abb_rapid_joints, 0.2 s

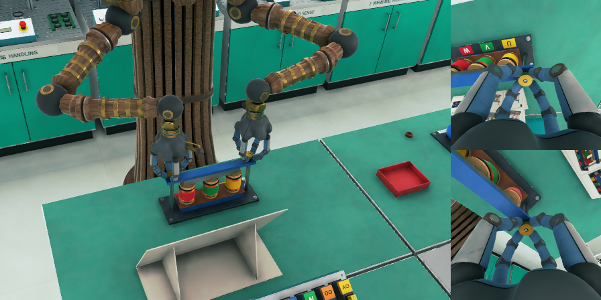R joints 47 76 -85 114 78 -100 152, 622 -179 201, 0 0 -100, 5 -100 0, 27, tips 0 -24 178, 25 0 178, 1 23 178, -22 0 178. L joints 42 92 -97 117 -92 83 -154, 595 125 202, 0 0 -100, -66 75 0, 27, tips 0 22 178, 24 0 178, 1 -24 178, -23 0 178. Torso joints 333. Base. Camera 1941 -467 1478, -71 26 -65, 30 95 6
T_ROB_R: MoveAbsJ [47.0,76.0,-85.4,113.7,78.5,-99.8,152.4], vmax, fine, tool0;
T_ROB_R: g_MoveTo 27.3;
T_ROB_R: Set_thumb [0.0,-23.9,177.7];
T_ROB_R: Set_index [24.8,-0.2,178.2];
T_ROB_R: Set_middle [0.8,23.1,178.4];
T_ROB_R: Set_ring [-22.4,0.3,177.5];
T_ROB_L: MoveAbsJ [42.2,91.7,-96.9,116.7,-91.8,82.7,-153.8], vmax, fine, tool0;
T_ROB_L: g_MoveTo 27.0;
T_ROB_L: Set_thumb [0.0,22.2,177.9];
T_ROB_L: Set_index [23.7,0.0,178.3];
T_ROB_L: Set_middle [0.9,-24.4,178.4];
T_ROB_L: Set_ring [-22.8,-0.2,178.0];
Set_torso [332.8];
Set_base [0.0,0.0,0.0];

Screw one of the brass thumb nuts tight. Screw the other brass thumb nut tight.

T_ROB_R: MoveAbsJ [46.9,74.8,-84.5,113.8,77.7,-100.9,163.9], vmax, fine, tool0;
T_ROB_R: g_MoveTo 29.1;
T_ROB_R: Set_thumb [0.0,-25.3,177.7];
T_ROB_R: Set_index [25.1,-0.2,178.0];
T_ROB_R: Set_middle [0.7,23.6,178.2];
T_ROB_R: Set_ring [-23.9,0.3,177.5];
T_ROB_L: MoveAbsJ [42.0,92.0,-97.1,116.7,-91.7,82.6,-165.5], vmax, fine, tool0;
T_ROB_L: g_MoveTo 28.7;
T_ROB_L: Set_thumb [0.0,23.7,177.8];
T_ROB_L: Set_index [25.1,0.0,178.3];
T_ROB_L: Set_middle [0.8,-25.4,178.4];
T_ROB_L: Set_ring [-23.5,-0.2,177.9];
Set_base [0.1,0.0,0.0];
